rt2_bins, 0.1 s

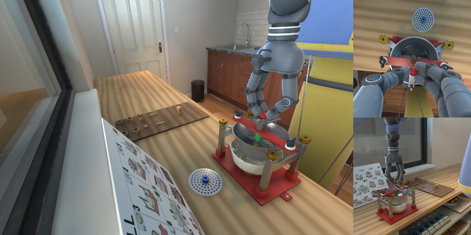R 607 38 228, 1 2 -100, -10 -99 -2, 9, tips 0 -16 176, 15 16 178, -15 16 178. Base. Camera 1030 261 455, -44 -75 -49, -84 54 -6

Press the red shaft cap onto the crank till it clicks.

0 128 128 128 128 128 128 255 128 128 128 128 128 128 128 128 128 128 128 128
